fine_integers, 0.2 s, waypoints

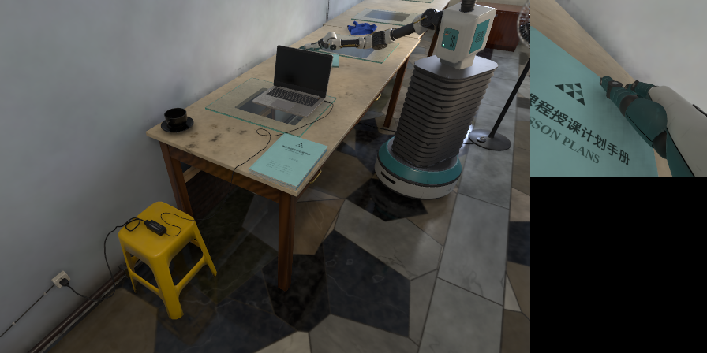R 531 -757 762, 31 -23 -92, 74 -55 38, 19, tips 69 88 87, 30 120 116, 6 124 124, -20 119 117, -43 99 102. Base. Camera 1807 1112 1579, -34 -68 -65, -89 46 -2
53103,-75670,76203,24861,12409,2460,1904,6923,8790,8664,2982,11961,11575,550,12427,12367,-2008,11940,11704,-4283,9896,10205,0,0,0

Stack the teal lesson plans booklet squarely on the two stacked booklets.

51436,-72081,76057,24889,12464,2488,1626,6936,8802,8681,2993,11483,11740,553,12422,12436,-1909,11486,11906,-4255,9899,10290,-4,14,2
